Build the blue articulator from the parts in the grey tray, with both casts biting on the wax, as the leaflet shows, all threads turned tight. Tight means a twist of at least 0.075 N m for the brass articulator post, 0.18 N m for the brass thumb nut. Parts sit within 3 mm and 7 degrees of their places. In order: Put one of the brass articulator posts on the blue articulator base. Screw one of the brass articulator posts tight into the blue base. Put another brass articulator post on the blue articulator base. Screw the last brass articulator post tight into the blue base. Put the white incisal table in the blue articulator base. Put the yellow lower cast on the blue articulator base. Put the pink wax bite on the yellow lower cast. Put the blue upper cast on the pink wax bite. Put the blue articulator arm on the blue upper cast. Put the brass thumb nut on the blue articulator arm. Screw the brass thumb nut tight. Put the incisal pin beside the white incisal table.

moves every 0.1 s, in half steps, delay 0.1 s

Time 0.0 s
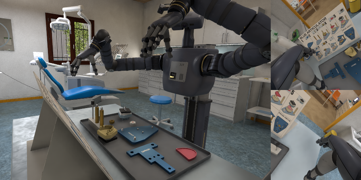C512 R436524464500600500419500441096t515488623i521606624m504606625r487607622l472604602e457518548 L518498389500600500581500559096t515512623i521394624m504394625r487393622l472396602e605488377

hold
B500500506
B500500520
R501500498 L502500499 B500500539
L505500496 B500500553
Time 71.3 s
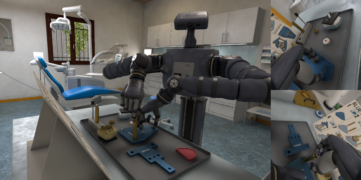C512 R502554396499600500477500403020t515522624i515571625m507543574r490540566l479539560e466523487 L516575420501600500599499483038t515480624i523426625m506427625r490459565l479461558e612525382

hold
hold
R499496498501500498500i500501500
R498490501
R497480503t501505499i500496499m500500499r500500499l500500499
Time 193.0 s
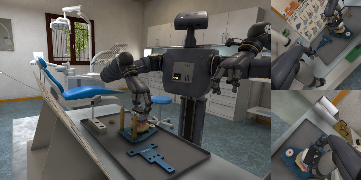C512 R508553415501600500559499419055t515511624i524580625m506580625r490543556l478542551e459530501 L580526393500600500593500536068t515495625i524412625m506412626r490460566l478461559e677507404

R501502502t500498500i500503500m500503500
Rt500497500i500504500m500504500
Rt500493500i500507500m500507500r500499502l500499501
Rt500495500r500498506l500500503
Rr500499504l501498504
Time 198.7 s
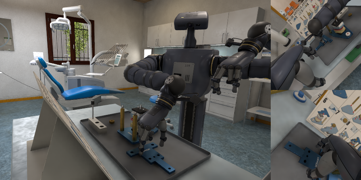C512 R516573374500600500418500442045t515507621i515590625m506543574r490540566l478539559e497522460 L580526393500600500593500536068t515495625i524412625m506412626r490460566l478461559e677507404

R500508500t500505499i500497500m500500499
R500510500t500500498i500500498m500501500
R500512500t500503498i500498500
R498516501t500507497i501491498m500500498r500501498l501501499
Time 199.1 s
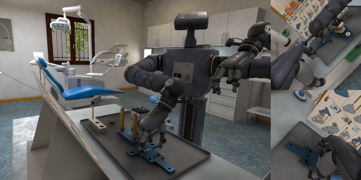C512 R516575374500600500418500442041t515510618i515587623m506544574r490540566l478539559e498523460 L580526393500600500593500536068t515495625i524412625m506412626r490460566l478461559e677507404

R498520501t500499499i500499495m500499500r500501500l501500500
R500524500t500501500i500499500
R500524500t500503500i500497500m500500498r500500498l500500498
R500520500t500497500i500502498m500501501r500500501l500500501
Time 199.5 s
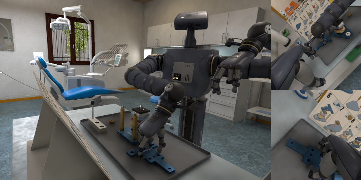C512 R516580374500600500418500442037t515512617i515584621m506543574r490541566l479539559e498525461 L580526393500600500593500536068t515495625i524412625m506412626r490460566l478461559e677507404

R501522502t498496500l500500501
R501522502t498494500i500502497m500500502
R500520500t499499497i500498493
Rt500502493i500496492
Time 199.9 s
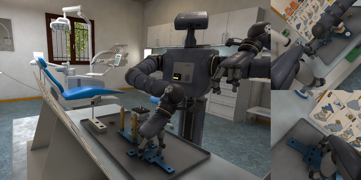C512 R516581374500600500418500442038t515511615i515584616m506544574r490541566l479539560e499526461 L580526393500600500593500536068t515495625i524412625m506412626r490460566l478461559e677507404

Rt501504493i501495493
Rt501505495i500498499
Rt501502499i500498500
Rt500504502i501494500m500500499r500500499l500500499
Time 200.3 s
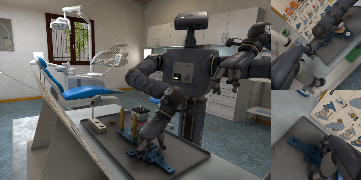C512 R516582374500600500418500442033t516514609i515581610m506544574r490541566l479539560e499527461 L580526393500600500593500536068t515495625i524412625m506412626r490460566l478461559e677507404

R498504501t500508501i501489498m500500497r500500497l500500497
Rt500512500i502486497l501500497
Rt500513499m500500497r500500497
Rt500513498m500500497r499500497l501501497
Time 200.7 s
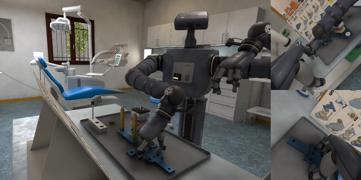C512 R516582374500600500418500442033t515514610i515579610m506544571r491540563l479539557e499527461 L580526393500600500593500536068t515495625i524412625m506412626r490460566l478461559e677507404

Rm500500497
Rm500500497r500500497
Rm500500497r500501497l500500498
hold
R498504501500498500500m500500497r500501497l500500498
R498502501
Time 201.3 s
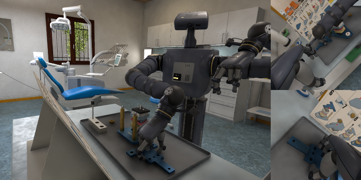C512 R516582374500600500418500442032t515514609i515579610m506544567r490541559l479540553e499527461 L580526393500600500593500536068t515495625i524412625m506412626r490460566l478461559e677507404

R498498501m500500497r500501498l500501498
R498494501
R500490500
R501486502m500501499r499501499l500501500
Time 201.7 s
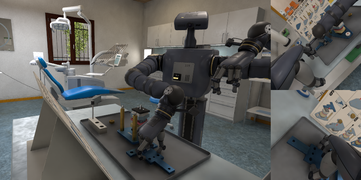C512 R516582374500600500419500442032t515515610i516578610m506544563r490542557l478541551e498527461 L580526393500600500593500536068t515495625i524412625m506412626r490460566l478461559e677507404

R501486502
R500480500
R500472500498498501500
R499464502499496502500e488476502
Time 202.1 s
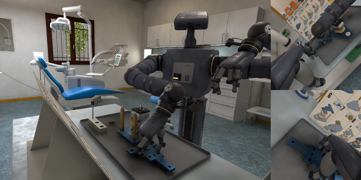C512 R516579374500600500419500442032t515515610i516578610m506545563r490543556l478542551e498526461 L580526393501600500593500536068t515495625i524412625m506412626r490460566l478461559e677507404

R497452505501492502500e485468500
R498440507502486499500e477466507
R498424509499480498500
R497414509500476500500 L501500502
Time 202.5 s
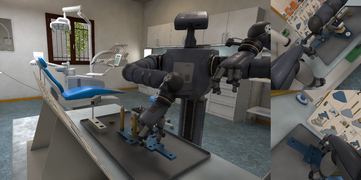C512 R516567375500600500424500435032t515515610i516578610m506545563r490543556l478542551e492518462 L580526393500600500593500536068t515495625i524412625m506412626r490460566l478461559e677507404

R497410511500474500500e467436514
R498414515500472500500e465432521
R494426523500466500500
R490444530502460499500
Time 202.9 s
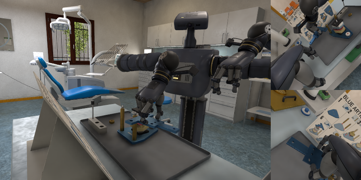C512 R515548378499600499439499421032t515515610i516578610m506545563r490543556l478542551e484506467 L580526393500600500593500536068t515495625i524412625m506412626r490460566l478461559e677506404

R485466542502454499500
R484482551500446500500
R484494557499442498500
R482498560501440498500
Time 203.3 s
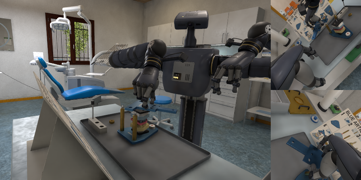C512 R512542387499600500473499404032t515515610i516578610m506545563r490543556l478542551e471507479 L580526393500600500593500536068t515495625i524412625m506412626r490460566l478461559e677506404

R482500560502440499500
R482502560500440500500
R482506560500440500500
R484508557502442499500
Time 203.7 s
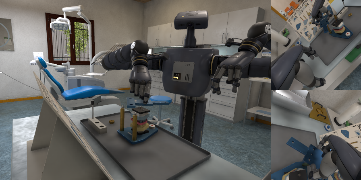C512 R508542401499600499518499402032t515515610i516578610m506545563r490543556l478542551e461512493 L580526393500600500593500536068t515495625i524412625m506412626r490460566l478461559e677506404

R485508553501446498500
R488508543501454498500
R491506532502466499500
R495504518500480500500
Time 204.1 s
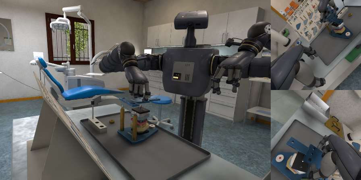C512 R505544410500600499550500413032t515515610i516578610m506545563r490543556l478542551e458516499 L580526393500600500593500536068t515495625i524412625m506412626r490460566l478461559e677506404

R498502509500490500500
hold
R500498500502500499500
hold
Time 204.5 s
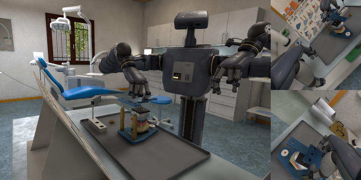C512 R505544413500600499558500419032t515515610i516578610m506545563r490543556l478542551e457517501 L580526393501600500593500536068t515495625i524412625m506412626r490460566l478461559e677506404

hold
R501500502500502500500
R501502502
R498506501
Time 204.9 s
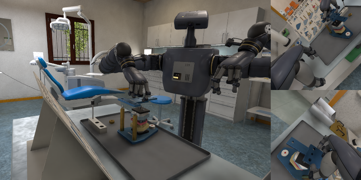C512 R505544413500600500558500418032t515515610i516578610m506545563r490543556l478542551e457517501 L580526393501600500593500536068t515495625i524412625m506412626r490460566l478461559e677506404

R500508500
R500510500
R501510502
R501510502
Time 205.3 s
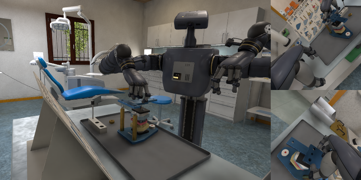C512 R505546413500600500557500418032t515515610i516578610m506545563r490543556l478542551e457518501 L580526393501600500593500536068t515495625i524412625m506412626r490460566l478461559e677506404

R501510502
R500510500
R500510500
R500510500t502512497
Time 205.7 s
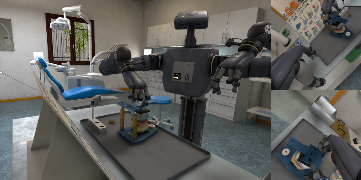C512 R505549413500600500557500418032t515515610i516578610m506545563r490543556l478542551e457519502 L580526393501600500593500536068t515495625i524412625m506412626r490460566l478461559e677506404

R500510500
R500510500
R501510502
R501508502
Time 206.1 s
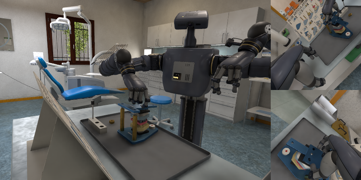C512 R505551413500600500558500418031t516515610i516578610m506545563r490543556l478542551e457521502 L580526393500600500593500536068t515495625i524412625m506412626r490460566l478461559e677506404

R499508502
R498510501
R498510501
R500504500500502500500
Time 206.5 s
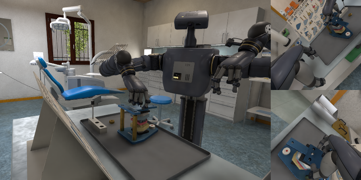C512 R505553413500600500558500418031t515515610i516579610m506545563r490543556l478542551e457522502 L580526393500600500593500536068t515495625i524412625m506412626r490460566l478461559e677506404

R500498500500500500500
R498498501500500500500
hold
hold
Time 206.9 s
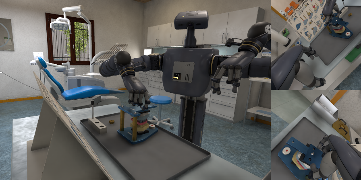C512 R505553413500600500558500418031t516515610i516579610m506545563r490543556l478542551e457522502 L580526393500600500593500536068t515495625i524412625m506412626r490460566l478461559e677506404

hold
R501500502
hold
Rt501508499i501492498
Rt500502500i500498500
Rt500499502i500501502
Rt499498504i500503504
Rt500496506i500502505
Rt500495508i500505508m500500501r500500501l500500501
Rt501494507i500506509m500499506r500499502l501498503
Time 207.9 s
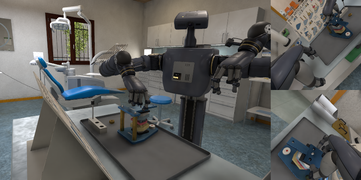C512 R505553413500600500557500418035t515513614i516582614m506545563r490543556l478542551e457522502 L580526393500600500593500536068t515495625i524412625m506412626r490460566l478461559e677506404

Rt500495505i500506507m500498507r500498506l501497504
Ri500502502m500499507r500499504l501497504
Rm500500506l500499505
Rt500499500i499499499r500500502l500501503
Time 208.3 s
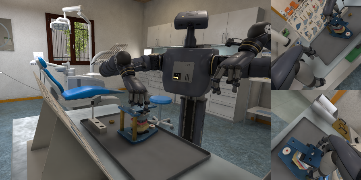C512 R505553413500600500557500418044t515507621i516588623m506543570r490541561l479538556e457522502 L580526393501600500593500536068t515495625i524412625m506412626r490460566l478461559e677506404

R500494500l500501503
R498488501t500499500m500500501r500500502
R497478503500502500500t499500500m500500501r500500502
R492470509500508500500r500500502
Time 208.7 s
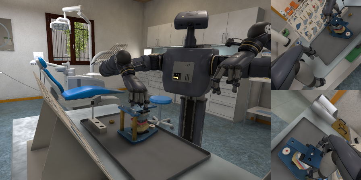C512 R504551413500600500557500418045t515506621i515587622m506543574r490541563l478539559e457520502 L580526393501600500593500536068t515495625i524412625m506412626r490460566l478461559e677506404

R482464518500516500500
R469462530500526500500r500500501
R451468546500538500500r500499501
R440482558500548500500
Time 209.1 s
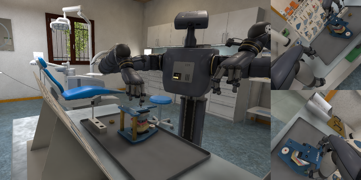C512 R501544417500600500547500412044t514506621i515587622m506543574r490541565l478539559e455517506 L580526393500600500593500536068t515495625i524412625m506412626r490460566l478461559e677506404

R435498561500552500500
R434514559500550500500
R443536553500546500500
R453558545502542501500e495512566
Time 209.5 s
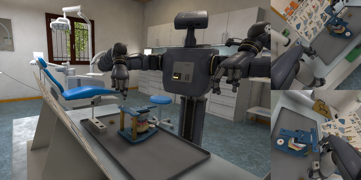C512 R485544431500600499507499400044t514506621i515587622m506543574r490540566l478539559e450517528 L580526393500600500593500536068t515495625i524412625m506412626r490460566l478461559e677506404

R461578537502538501500e500518550
R467586531500532500500
R474582525500526500500
R477568521500522500500
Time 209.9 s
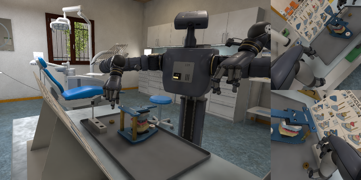C512 R478559438500600500483500402044t514506621i515587622m506543574r490540566l478539559e450520536 L580526393500600500593500536068t515495625i524412625m506412626r490460566l478461559e677506404

R486546515500516500500
R492528509501510502500
R497512503
hold
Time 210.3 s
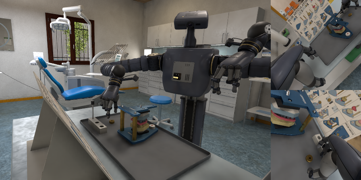C512 R474570441500600500470500405044t514506621i515587622m506543574r490540566l478539559e451525540 L580526393500600500593500536068t515495625i524412625m506412626r490460566l478461559e677506404

hold
R500500500i500501500
Rt501497501i500504501
Rt501492503i500510503
Rt502486502i501514502
Rt501486501i501512501
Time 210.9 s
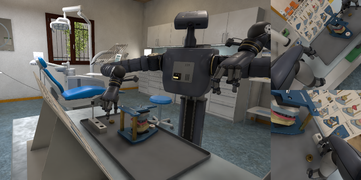C512 R474570441499600500470500405054t515501623i514596624m506543574r490540566l478539559e451525540 L580526393501600500593500536068t515495625i524412625m506412626r490460566l478461559e677506404

Rt502491500i501507499
Rt499495499
Ri500501500
hold
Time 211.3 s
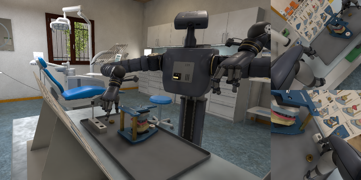C512 R474570441499600500470500405070t516489623i516605624m506543574r490540566l478539559e451525540 L580526393501600500593500536068t515495625i524412625m506412626r490460566l478461559e677506404

hold
hold
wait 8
R500500500499498498500t500510502i499496501
Rt500518502i499489502
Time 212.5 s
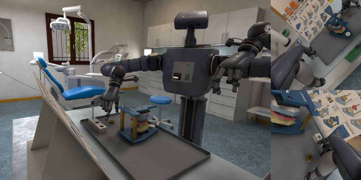C512 R474570441500600500470500405071t515488623i515605624m506543574r490540566l478539559e451525540 L580526393501600500593500536068t515495625i524412625m506412626r490460566l478461559e677506404

R498502501i500489501
Rt500512500i500487500
R499504498t500511500i500489500
R499504498t500513500i500488500
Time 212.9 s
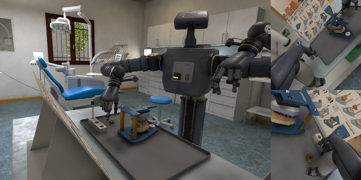C512 R474571441500600500471500404045t515507625i515590625m506543574r490540566l478539559e451525540 L580526393501600500593500536068t515495625i524412625m506412626r490460566l478461559e677506404

R500504500t500507500i500488500
R500504500i500490500
R500504500t500502500i500495500
R500504500i500497500
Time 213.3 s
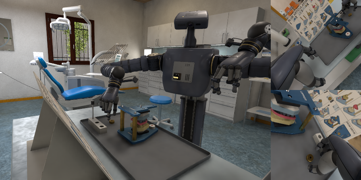C512 R474572441500600500471500404029t515516625i515576625m506543574r490540566l478539559e452526540 L580526393501600500593500536068t515495625i524412625m506412626r490460566l478461559e677506404

R500504500t500503500
R500504500t500503499i500494499
R500504500t500501500i500499500
R499504498
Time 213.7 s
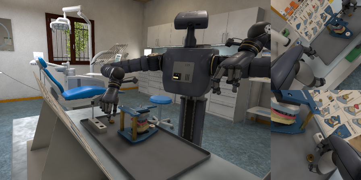C512 R474573441500600500471500404024t515519624i515573625m506543574r490540566l478539559e452526540 L580526393501600500593500536068t515495625i524412625m506412626r490460566l478461559e677506404

R499506498
R500508500
R500512500
R500516500t500501500
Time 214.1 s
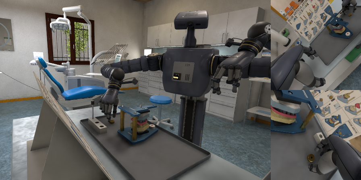C512 R474574441500600500471500404025t515519625i515574625m506543574r490540566l478539559e452526540 L580526393501600500593500536068t515495625i524412625m506412626r490460566l478461559e677506404

R500516500
R500514500
R500508500
R500504500
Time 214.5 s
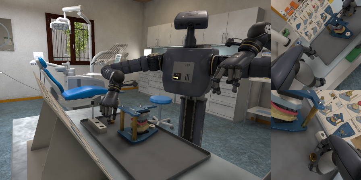C512 R474577441500600500471500404024t515519625i515574625m506543574r490540566l478539559e452528540 L580526393501600500593500536068t515495625i524412625m506412626r490460566l478461559e677506404

hold
Rt500506500i500495500
hold
Ri500495500
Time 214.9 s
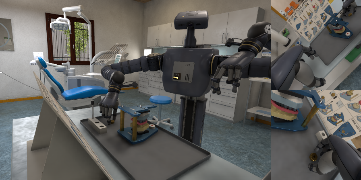C512 R474578441500600500471500404023t515520625i515573626m506543574r490540566l478539559e452528540 L580526393500600500593500536068t515495625i524412625m506412626r490460566l478461559e677506404

Rt500505500i500494500
Rt500505500
Rt500505500i500494500
Rt500503500i500494500
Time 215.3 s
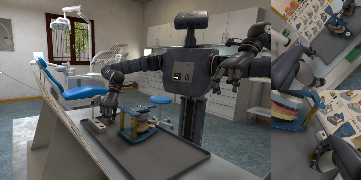C512 R474578441500600500471500404012t515528625i515566626m506543574r490540566l478539559e452528540 L580526393501600500593500536068t515495625i524412625m506412626r490460566l478461559e677506404

Rt500504499i500496499
Rt501511497i501490497m500500498r500500498l501500498
Rt502517494i503484494m500500497r500500497
Rt502518494i503483494m500500497l501501497
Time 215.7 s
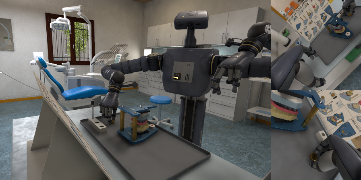C512 R474578441500600500471500404010t515529625i515564626m506543573r490540565l479539558e452528540 L580526393501600500593500536068t515495625i524412625m506412626r490460566l478461559e677506404

Rt502518494i503482494m500500497r500500497
R500500500m500500497r500500497l501500498
Rm500500497l500500498
Rm500500497r500500497l500500498
